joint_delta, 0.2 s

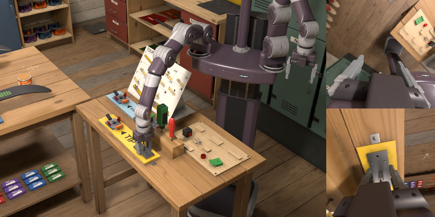R joints 14 72 28 50 0 30 -73, 515 -301 21, 0 0 -100, 86 -51 0, 49. L joints 38 -6 -1 134 0 52 -37, 249 334 429, 0 0 -100, 0 -100 0, 94. Torso joints 899. Base. Camera 2002 431 1346, -77 -33 -55, -39 92 0

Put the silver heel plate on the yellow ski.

R501500499499500501500511
